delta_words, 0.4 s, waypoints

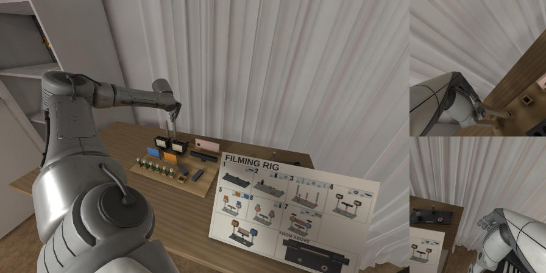R 532 267 206, -26 95 13, 56 4 83, 104, tips 9 -10 133, 25 112 135, 7 113 135, -11 113 131. L -180 408 809, -23 97 10, -39 0 -92, 2, tips 16 -37 134, 17 -61 135, 7 -48 68, -11 -46 60. Base. Head 46 33. Camera 588, 0 55 84, 100 0 0

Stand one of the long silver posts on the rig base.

R right 0 L up 8 tipaway 0 close 2t502481494i503518493m500500500r500500500 B500500500
